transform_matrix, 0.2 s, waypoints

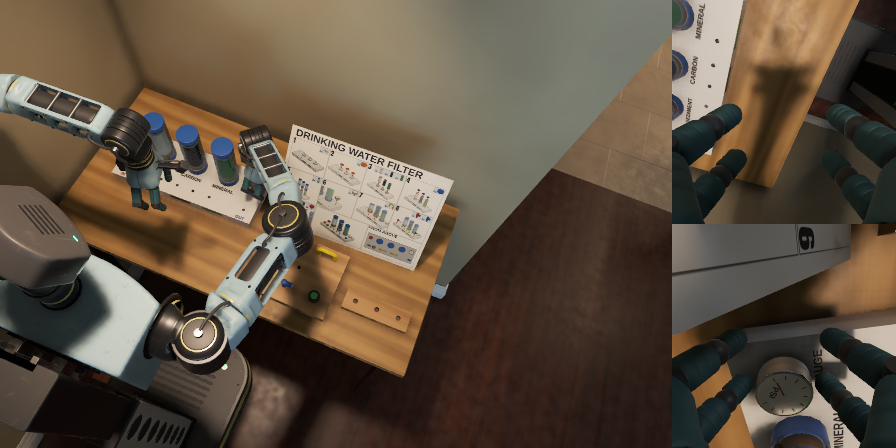R 566 -99 58, 0 0 -100, -99 11 0, 48, tips 19 -32 131, 19 32 131, -19 31 131, -19 -32 131. L 341 32 311, 0 0 -100, -94 -33 0, 56, tips 19 36 130, 19 -36 131, -19 -36 131, -19 36 131. Base. Camera -35 -456 1322, 41 9 -91, 36 -93 8
right matrix: -0.110 -0.994 -0.002 0.566 -0.994 0.110 0.002 -0.099 -0.002 0.003 -1.000 0.058; gripper: 0.048; thumb: 0.019 -0.032 0.131; index: 0.019 0.032 0.131; middle: -0.019 0.031 0.131; ring: -0.019 -0.032 0.131
left matrix: 0.328 -0.945 0.001 0.341 -0.945 -0.328 -0.005 0.032 0.005 0.001 -1.000 0.311; gripper: 0.056; thumb: 0.019 0.036 0.130; index: 0.019 -0.036 0.131; middle: -0.019 -0.036 0.131; ring: -0.019 0.036 0.131
base: 0.000 0.000 0.000

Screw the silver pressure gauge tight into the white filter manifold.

right matrix: 0.012 -1.000 0.006 0.569 -1.000 -0.012 -0.002 -0.100 0.002 -0.006 -1.000 0.058
left matrix: 0.317 -0.948 -0.005 0.341 -0.948 -0.317 0.001 0.032 -0.003 0.004 -1.000 0.311; thumb: 0.019 0.037 0.130; index: 0.019 -0.037 0.131; ring: -0.019 0.035 0.131
